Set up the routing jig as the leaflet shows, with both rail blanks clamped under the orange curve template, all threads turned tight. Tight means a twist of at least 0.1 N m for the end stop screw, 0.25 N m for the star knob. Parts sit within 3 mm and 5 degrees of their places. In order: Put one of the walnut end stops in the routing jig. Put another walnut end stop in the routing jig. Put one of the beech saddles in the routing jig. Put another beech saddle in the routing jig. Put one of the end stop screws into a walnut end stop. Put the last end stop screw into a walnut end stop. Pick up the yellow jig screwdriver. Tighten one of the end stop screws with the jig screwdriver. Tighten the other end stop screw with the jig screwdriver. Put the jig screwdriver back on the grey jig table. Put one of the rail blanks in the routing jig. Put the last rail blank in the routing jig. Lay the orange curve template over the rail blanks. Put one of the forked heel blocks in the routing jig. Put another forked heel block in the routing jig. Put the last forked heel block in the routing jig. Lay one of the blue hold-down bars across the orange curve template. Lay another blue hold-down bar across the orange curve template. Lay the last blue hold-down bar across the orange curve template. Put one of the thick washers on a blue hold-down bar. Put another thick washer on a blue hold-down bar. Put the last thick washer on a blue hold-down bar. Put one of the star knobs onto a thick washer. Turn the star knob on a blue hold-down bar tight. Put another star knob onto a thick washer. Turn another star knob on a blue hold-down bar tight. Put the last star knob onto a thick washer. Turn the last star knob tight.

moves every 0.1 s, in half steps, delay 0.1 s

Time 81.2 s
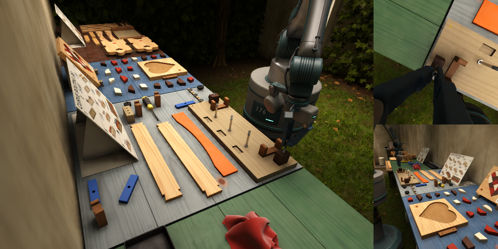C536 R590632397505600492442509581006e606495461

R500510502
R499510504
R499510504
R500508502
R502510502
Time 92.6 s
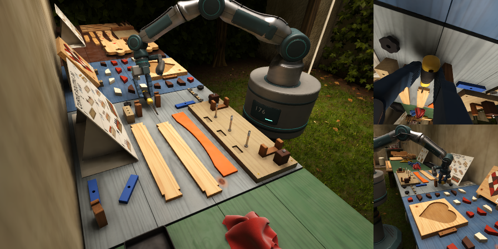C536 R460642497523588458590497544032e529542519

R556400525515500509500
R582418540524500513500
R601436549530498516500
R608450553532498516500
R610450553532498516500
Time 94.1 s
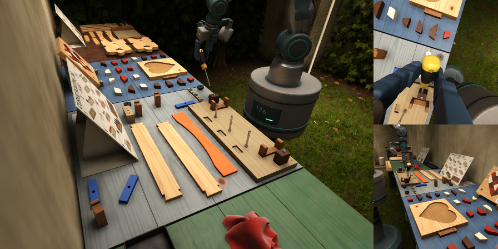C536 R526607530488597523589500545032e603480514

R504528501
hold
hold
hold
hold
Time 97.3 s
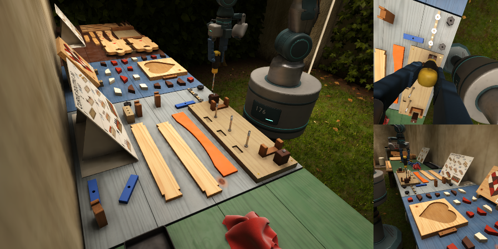C536 R540597502500600498589501545031e617479513

R505438497502456500500
R505466493502434500500
R503488494502436500500
R503496496500450500500
R504498499500460500500
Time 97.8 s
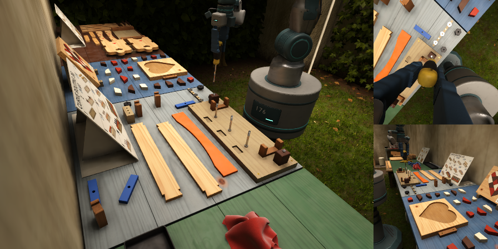C536 R540587501500600499566500575031e623478514

R504500499500458502500
R505510497502444502500
R507520495502436500500
R505532495502448500500
R505534497500468500500
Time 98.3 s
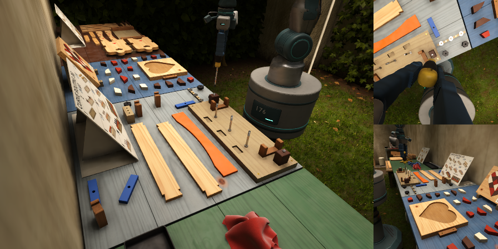C536 R541589500500600500527500596031e622478513

R504524499500486500500
hold
hold
hold
R500502500
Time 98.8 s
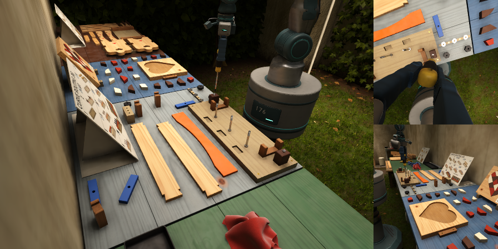C536 R541594499500600500513500599031e620478513

R498506500
R500508500
R502508500
R504510501
R504510499500508500500
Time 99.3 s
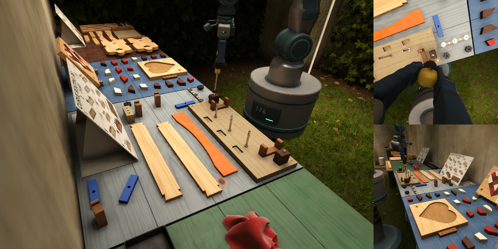C536 R541597499500600500513500599031e618478513

R507506495500546502500
R512504490500590502500
R513504486500616502500
R510504481498622502500
R506504481498624502500
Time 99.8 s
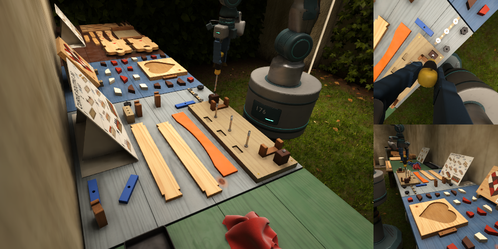C536 R542597497500600501568500573031e618478513

R501504482498624502500
R495502483496624501500
R493502484496624501500
R488502486498624502500
R486502487498622502500
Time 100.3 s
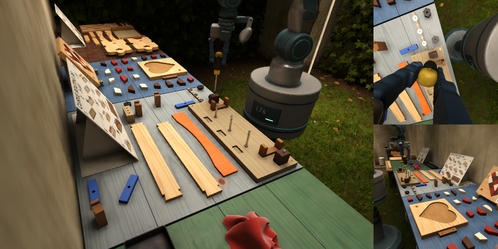C536 R541598493500600501597500475031e617479512

R485502493498622502500
R484502497497624504500
R484502501497624504500
R483502505497624504500
R484502509497624504500
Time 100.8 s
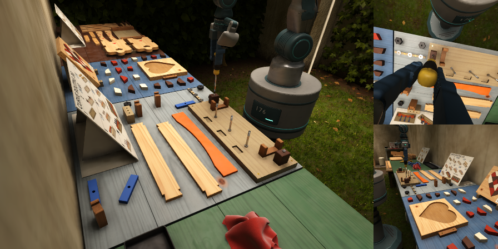C536 R537598492501600501524501403031e612479511

R488502512499624504500
R491502515499622504500
R493502517499622504500
R496502520499624504500
R501502518502624502500
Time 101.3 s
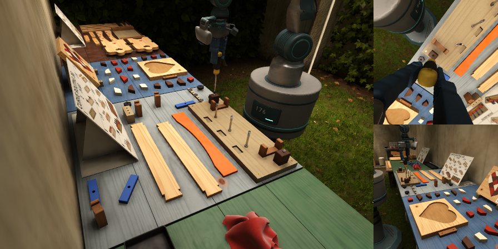C536 R534598495501600500427500432031e610479511

R505502517502624502500
R509502516502616502500
R508502512499576504500
R505502505500532502500
hold
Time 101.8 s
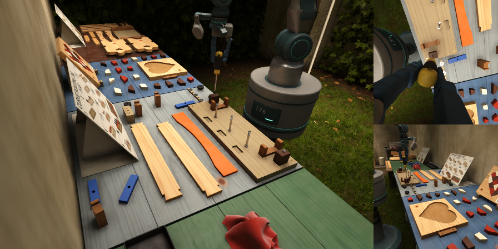C536 R534598498500600500401500510031e611479512

hold
hold
R504496501
R502490500500492502500
R499488494500452502500
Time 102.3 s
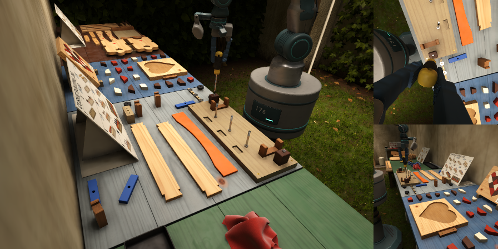C536 R534598498500600500401500513031e611479512

R498490487502408500500
R499494482502382498500
R501496482500378498500
R505496483498380500500
R511496486498380500500
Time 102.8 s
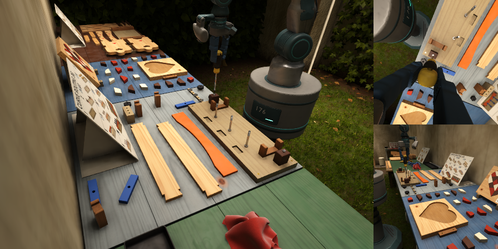C536 R534596495500600501425500434031e611479511

R515498486500378500500
R517498487500378498500
R518498489500378498500
R520496494500378498500
R520496500500378500500
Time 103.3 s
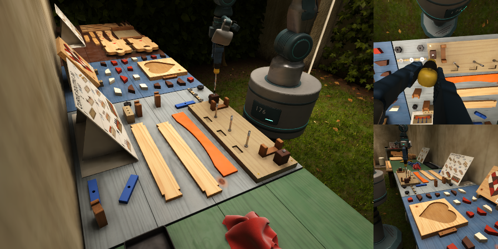C536 R537596491500600500521500402031e613479511

R522496504500378498500
R521498506500378498500
R519498510502376498500
R516498513502376500500
R513498517500378500500
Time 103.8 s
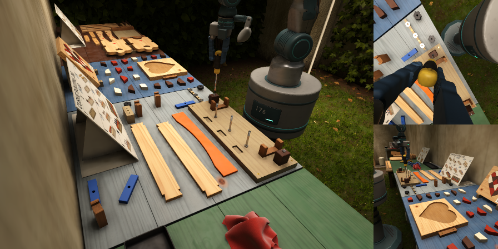C536 R541596493500600500596500472031e617479512

R509498518500378498500
R505498519502378498500
R501498518502378500500
R499496518502378500500
R495496517502378500500
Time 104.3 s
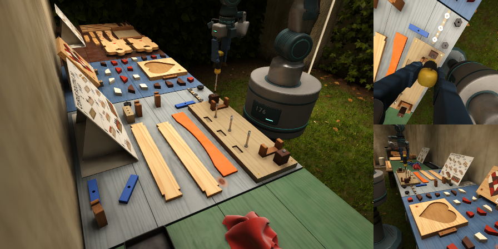C536 R542596496500600500578500562031e619478513

R491496515502384500500
R494498509500424500500
R499498504500468500500
hold
hold
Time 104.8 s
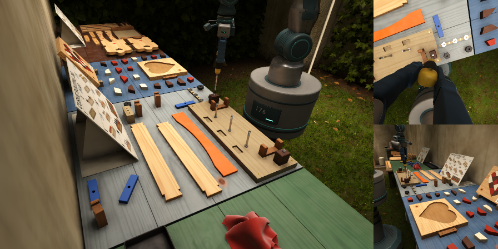C536 R541596499500600500513500599031e618478513

R502500500
R502502500
R502506500
R504508501500508500500
R507506497500546500500
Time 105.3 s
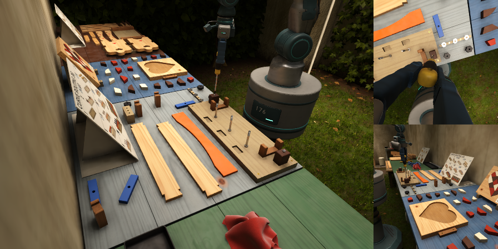C536 R541597499500600500513500599031e618478513

R512502490500590500500
R513504486500616502500
R511504484500622502500
R507504483498624502500
R501502482498624500500
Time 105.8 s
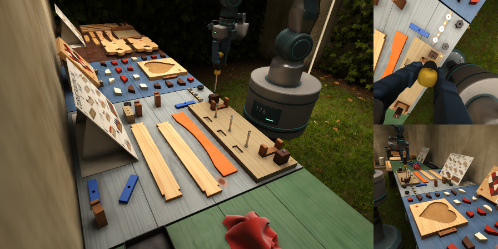C536 R543598496499600501582500557031e618478513

R497502483496624499500
R493502484496624501500
R490502486498624502500
R488502488498624502500
R485502493498624502500
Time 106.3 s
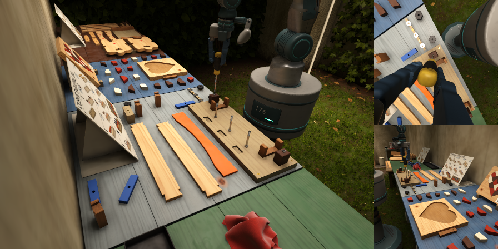C536 R541598492500600501589500455031e616479512

R484502497497624504500
R484502501497624504500
R485502505499624504500
R486502508499624504500
R488502512499624504500
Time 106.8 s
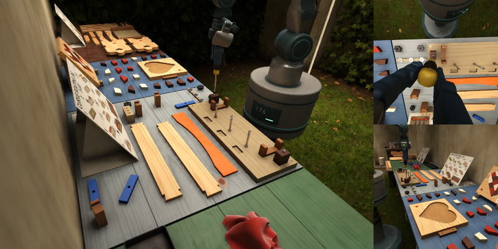C536 R536598492501600500503500400031e611479511

R491502517499624504500
R492502519500624502500
R497504518502624502500
R501504518502624502500
R507504518502622502500
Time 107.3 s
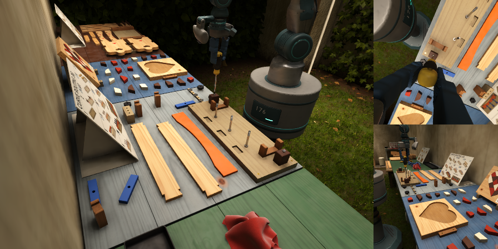C536 R534598495501600500420500440031e610479511

R509504516502616502500
R508504510502576500500
R505504505502532500500
hold
hold
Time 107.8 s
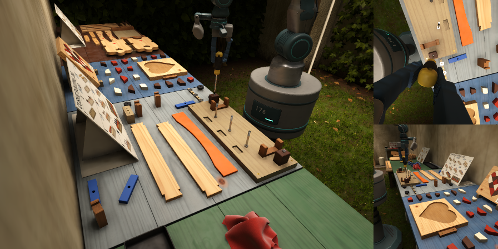C536 R535598498500600500401500512031e611479512

hold
R504496503
R504490501500492500500
R501488496500454500500
R498490487502410500500
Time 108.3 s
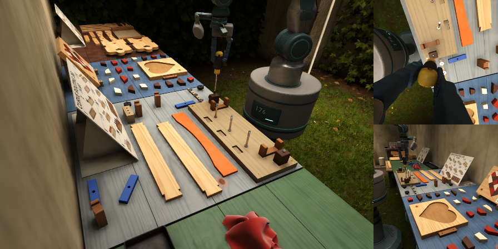C536 R535597498500600500400500508031e612479512

R497494483502384500500
R501496482500378498500
R505498483498378498500
R511498484498378498500
R515498486500378500500
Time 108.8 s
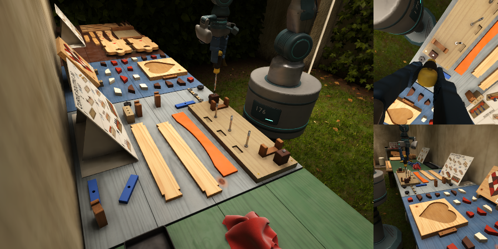C536 R534597494500600500440500420031e611479511

R516496489500378500500
R518496491500378498500
R519498495500378498500
R520498500500378498500
R520498502500378498500
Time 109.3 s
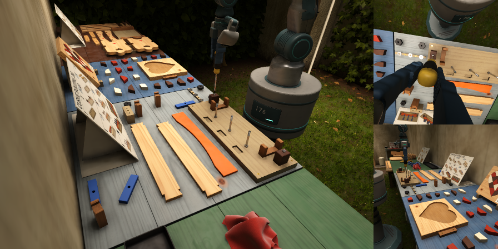C536 R538597492500600500541500409031e614479511

R519496506500378498500
R517498509500378498500
R516498513500378500500
R513498517502378500500
R509496518502376500500
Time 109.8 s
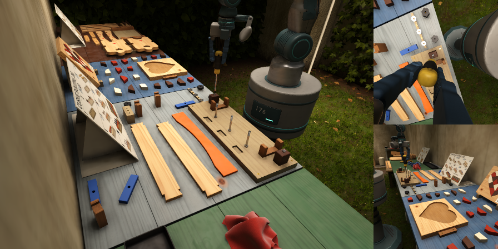C536 R542597493500600500600500492031e618479512

R505496519502376498500
R501498518502378498500
R499498518502378500500
R495498517500378500500
R493496515500386500500
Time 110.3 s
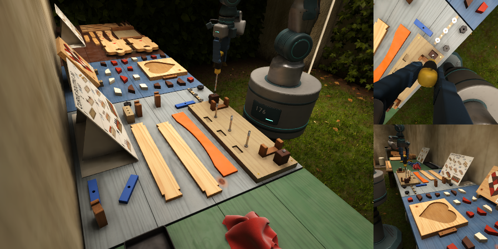C536 R542597497500600501563500578031e619478513

R494498509502424500500
R497498504502468500500
hold
R502496500
hold
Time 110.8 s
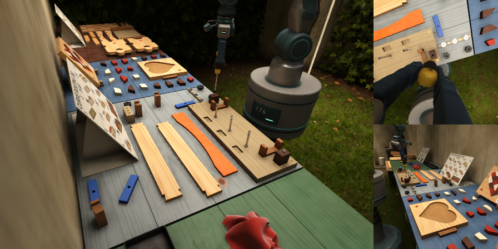C536 R541597499500600501513499599031e618478513

R504498499
R502500498
R502504498
R502508500
R504508499498524500500
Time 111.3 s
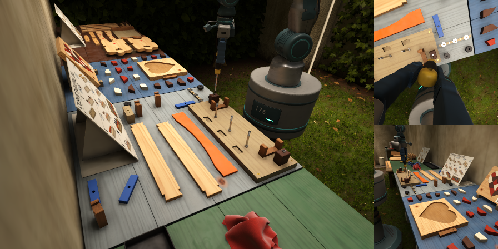C536 R541597499500600501513499599031e617478513

R511504494498570500500
R515502486498606502500
R514502482500620502500
R510502481498622500500
R503502482496624499500
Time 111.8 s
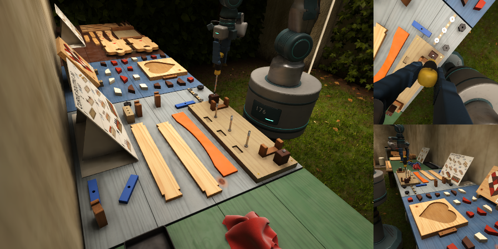C536 R542598496499600502575500566031e618478513

R501502482496624499500
R497502483496624501500
R495502485496624501500
R490502486496624501500
R488502490496624501500
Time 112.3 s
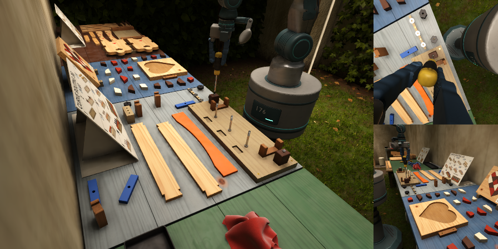C536 R541598492500600501594501465031e616479512

R485502493496624501500
R484502497496624501500
R486502501497624504500
R487502506497624504500
R488502510497624504500
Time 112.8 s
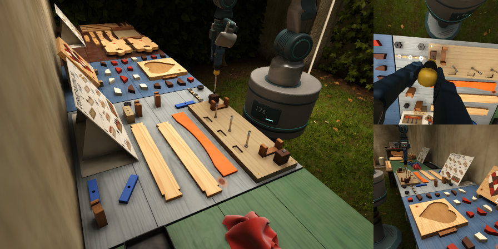C536 R537598492500600501514501401031e612479511

R490502512498624502500
R491502515498624502500
R495502515500624502500
R499502516500624502500
R503502517500624502500
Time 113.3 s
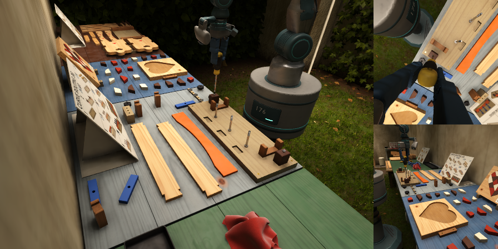C536 R534598495500600500427500432031e610479511

R507502518500624502500
R508502512500598502500
R507502505500552500500
R504502501500516500500
hold
